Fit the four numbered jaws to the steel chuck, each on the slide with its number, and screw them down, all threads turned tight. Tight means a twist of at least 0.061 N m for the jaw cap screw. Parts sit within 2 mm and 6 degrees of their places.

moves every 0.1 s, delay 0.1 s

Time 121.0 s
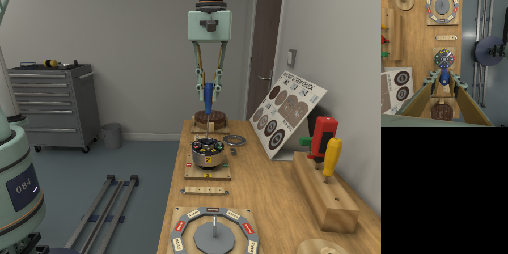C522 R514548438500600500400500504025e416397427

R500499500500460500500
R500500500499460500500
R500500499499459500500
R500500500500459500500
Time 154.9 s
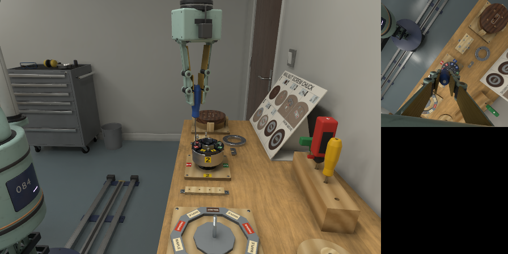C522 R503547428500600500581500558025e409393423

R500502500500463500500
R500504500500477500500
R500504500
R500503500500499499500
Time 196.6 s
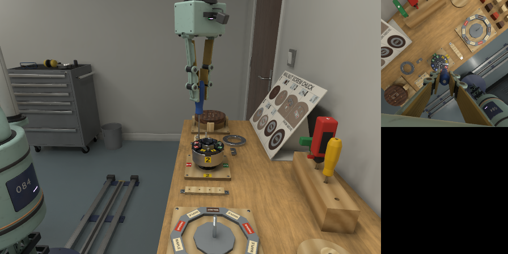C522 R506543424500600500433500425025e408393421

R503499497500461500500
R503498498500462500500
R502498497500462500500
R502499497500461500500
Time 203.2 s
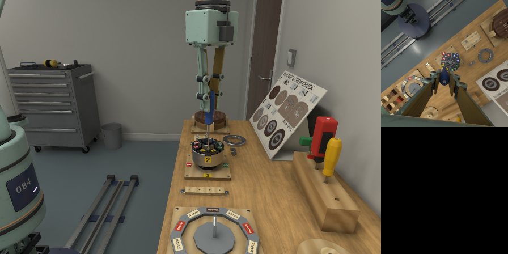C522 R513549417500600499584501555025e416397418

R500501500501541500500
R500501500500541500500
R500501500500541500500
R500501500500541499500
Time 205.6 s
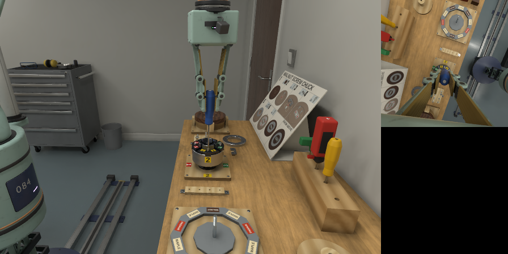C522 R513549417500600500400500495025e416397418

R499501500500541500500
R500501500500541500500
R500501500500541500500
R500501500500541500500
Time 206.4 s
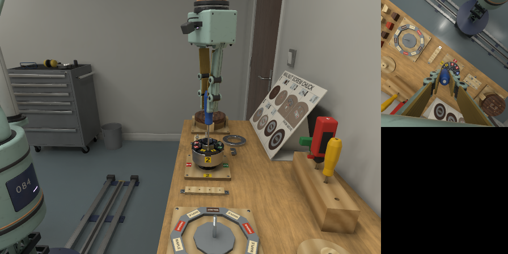C522 R513549417500600500466500594025e416397418

R499501500499514499500
R500501500499507500500
R501501500
hold
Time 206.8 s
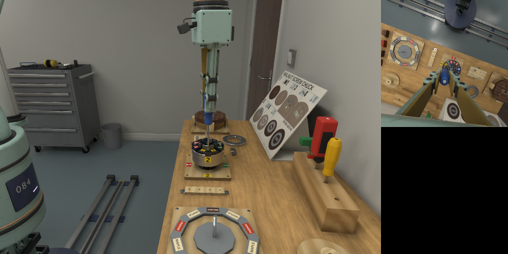C522 R513549417500600500484500599025e416397418

hold
R500497500500482500500
R501494500500465501500
R501494500500460500500
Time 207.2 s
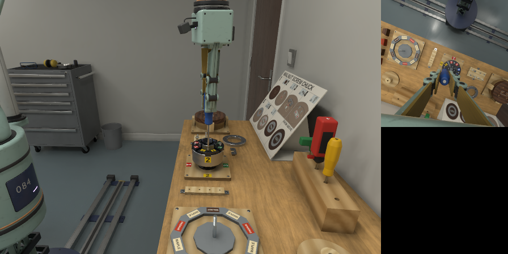C522 R513548417500600500466500594025e416397418

R500498500500460500500
R500500500500460500500
R500500500500460500500
R500500500500460500500
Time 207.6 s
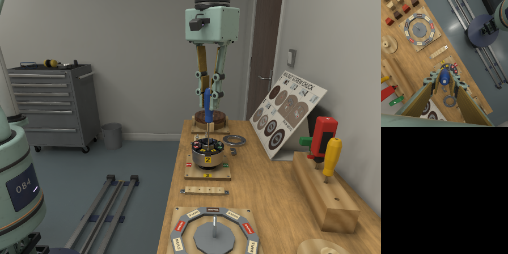C522 R513548417500600500418500558025e415397418

R500499500500460500500
R500500500500460500500
R500500499500460500500
R500500499500460500500
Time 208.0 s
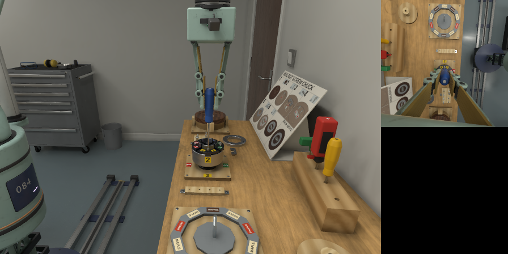C522 R513547417500600500400500500025e415397418

R500500500500460500500
R500499501500459500500
R501500500500459500500
R500500500500460500500
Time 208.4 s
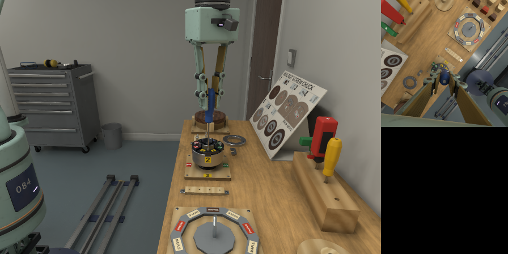C522 R513547417500600500419500442025e416397418

R500500500500460500500
R500499500500460500500
R501500500500460500500
R500500500500460500500
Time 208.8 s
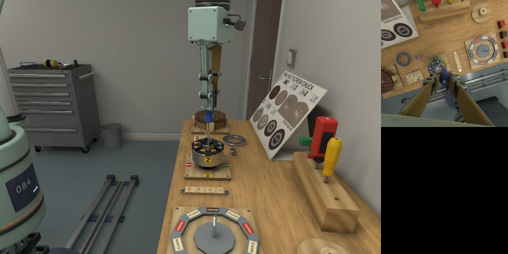C522 R513547417500600500467500406025e416397418

R500500500500460500500
R500499501500459500500
R500500501500459500500
R500500500500460500500
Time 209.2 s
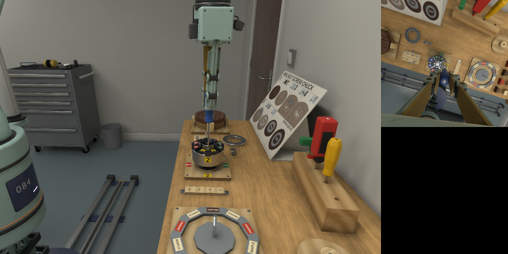C522 R513547417500600500528500404025e416397418

R500500500500460499500
R500500500500460500500
R500499500500460500500
R500500500500459500500
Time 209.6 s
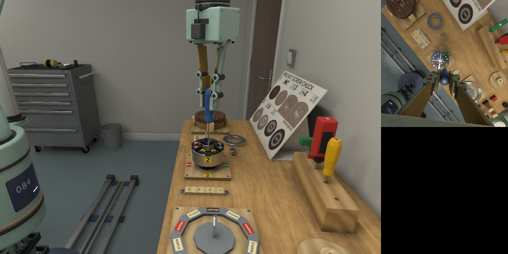C522 R513547417500600500578500437025e416397418

R499500500500460500500
R500500500500460500500
R500499500500460500500
R500499500500459500500
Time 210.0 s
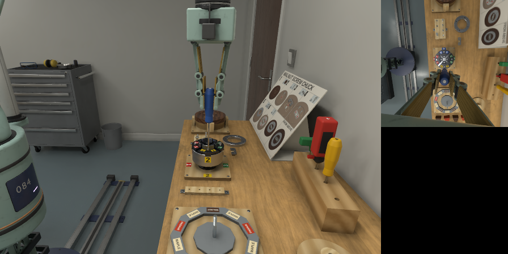C522 R513548417500600500600500494025e416397418

R500500500500459500500
R500500500500460500500
R499500500500460500500
R499500500500460500500
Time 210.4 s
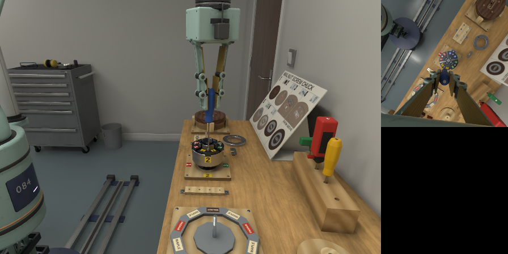C522 R513547417500600500585500553025e416397418

R500502500500463500500
R500504500500477500500
R500505500500492500500
hold
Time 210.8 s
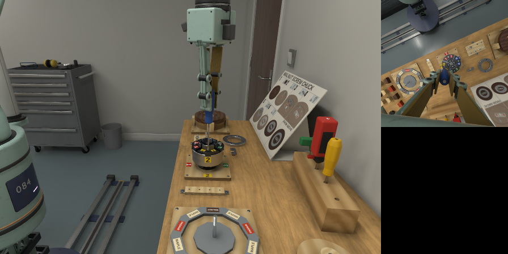C522 R513549417500600500554500584025e416397418

hold
R500500500500499500500
hold
hold
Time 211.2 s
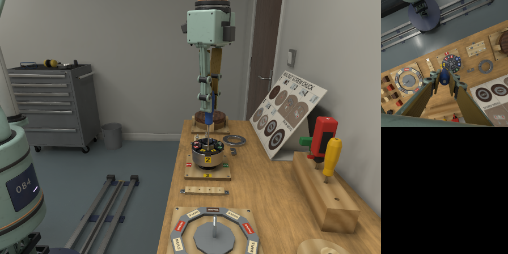C522 R513549417500600500554500584025e416397418

R500500500500518500500
R500501500500535500500
R500501500500540500500
R500501500500540500500
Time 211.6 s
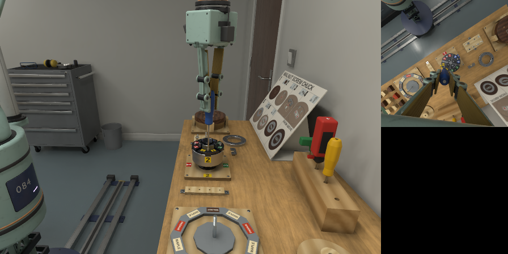C522 R513549417500600500574500568025e416397418

R500501500500540500500
R500501500500540500500
R500501500500540500500
R500501500500541500500
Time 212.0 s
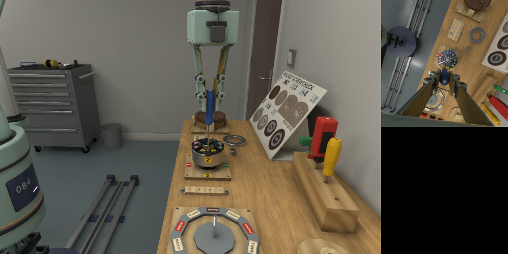C522 R513549417500600500600500506025e416397418

R501501500500541500500
R501501500500540500500
R500501500500540500500
R500501500500541499500
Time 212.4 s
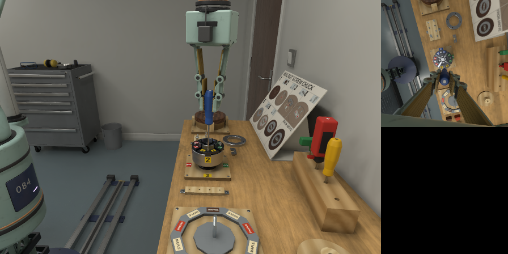C522 R513549417499600500585501447025e417397418

R500501500500541499500
R501501500500540500500
R501501499500540500500
R500501499500541500500
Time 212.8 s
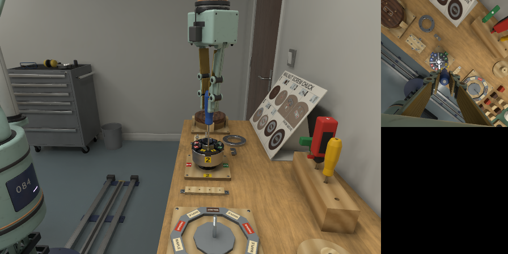C522 R513549417500600500538500408025e417397418

R500501499500541499500
R500501500500540500500
R500501500499540500500
R500501500499540500500
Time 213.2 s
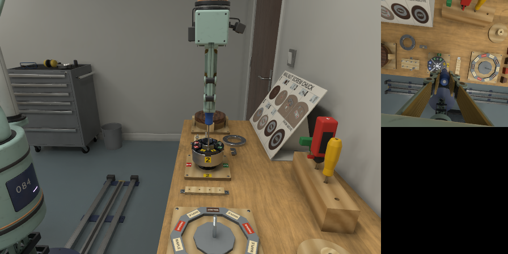C522 R513549417500600500485500401025e416397417

R500501500500540500500
R500501499500541500500
R500501500500541500500
R500501500499540500500
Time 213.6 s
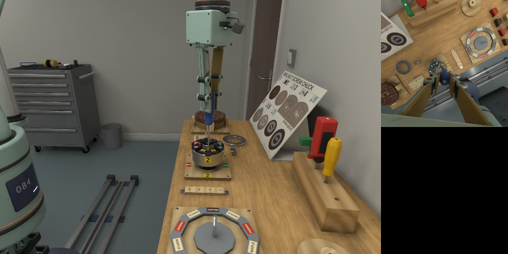C522 R513549417500600500425500434025e416397417

R500501500500540500500
R500501499500540500500
R500501500500541500500
R500501500499541500500
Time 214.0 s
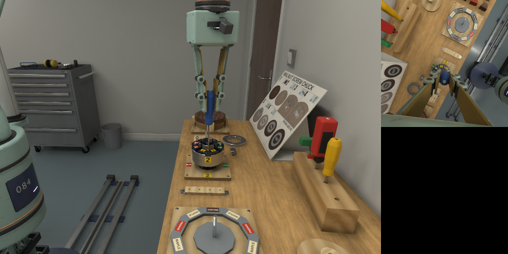C522 R513549417500600501401500489025e416397417

R500501500499540500500
R500501500500540500500
R500501500500540500500
R500501500500541500500
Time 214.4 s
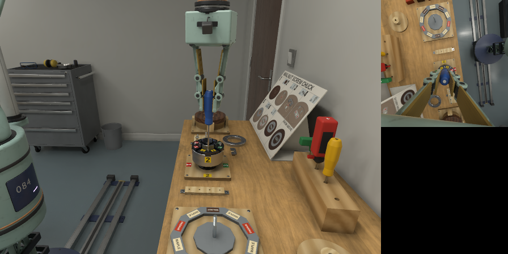C522 R513549417500600500409500542025e416397418

R500501500500541500500
R500501500500540500500
R500501500500535500500
R500501500500529500500
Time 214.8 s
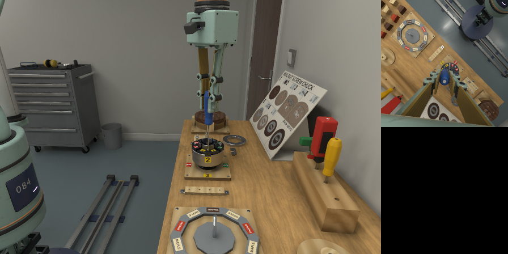C522 R513549417500600500456500590025e416397418

R500501500500520500500
R500501500500513500500
R500501501500507500500
hold
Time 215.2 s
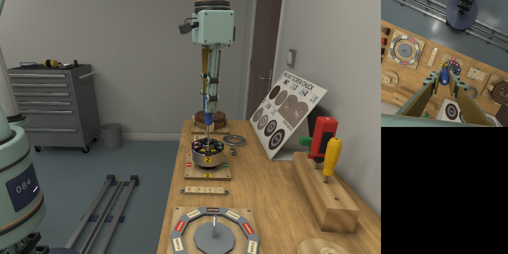C522 R513549417500600500483500599025e416397418

hold
R501501500
R501500500500497500500
R500497500500482500500
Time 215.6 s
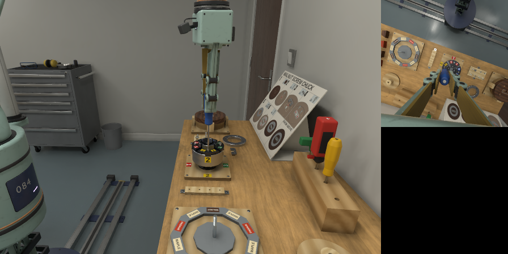C522 R513549417500600500483500599025e416397418

R500494500500467500500
R500495500500461500500
R500498499500460500500
R500500499500459500500
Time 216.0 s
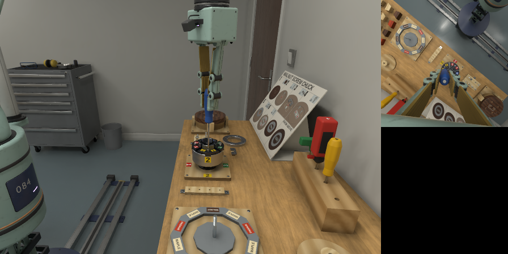C522 R513548417500600500446500584025e415396418

R500499500500460500500
R501500500500460500500
R500500500500460500500
R500500500500460500500
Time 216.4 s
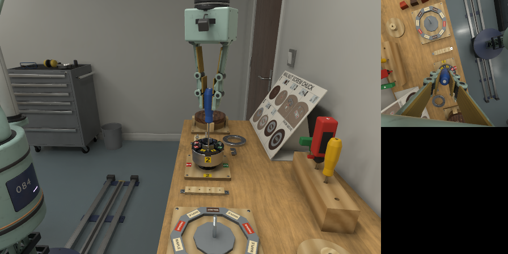C522 R513548417500600500405500530025e415397418

R500499500500460500500
R501500500499460500500
R500500500500460500500
R500500500500459500500
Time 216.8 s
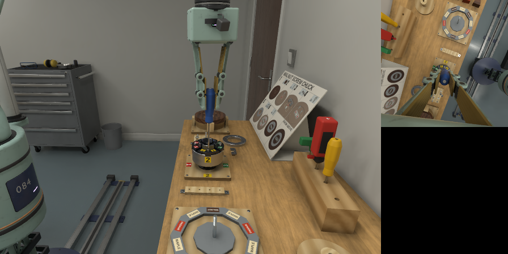C522 R513548417500600500405500470025e415397418

R500499500500459500500
R500500500500460500500
R500500500500460500500
R501500500500459500500
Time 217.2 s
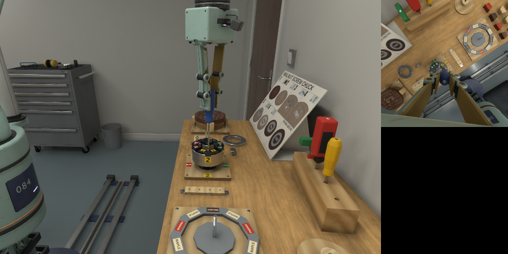C522 R513548417500600500440500420025e415397418

R500499500499459500500
R500500500499460500500
R500500501500460500500
R500500501500460500500
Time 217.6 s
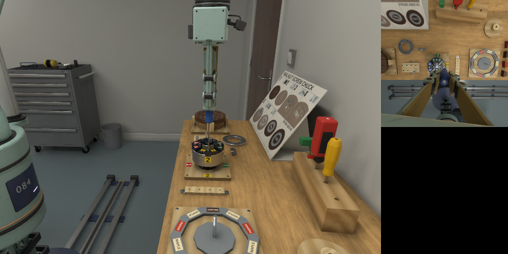C522 R513548417500600500497500400025e416397418

R500500500500460500500
R500499500500460500500
R500500500500460500500
R500500500500459500500
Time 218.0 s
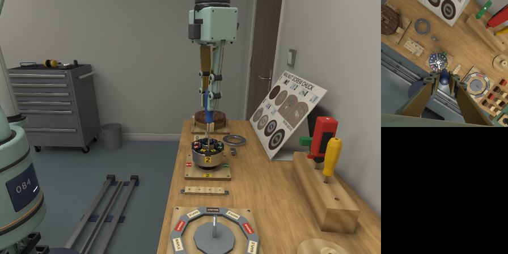C522 R513548417500600500549500413025e416397418

R500500500500459500500
R500500500500460500500
R500499500500460500500
R500499500500460500500
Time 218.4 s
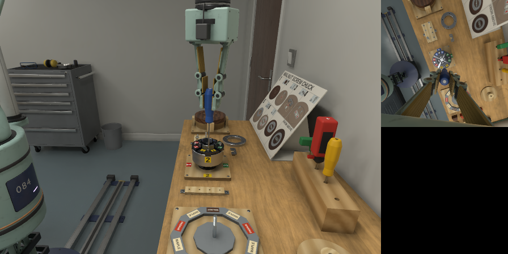C522 R513548417500600500590500457025e416397418

R499500501500459500500
R499500500500460500500
R500500500499460500500
R500500500500460500500
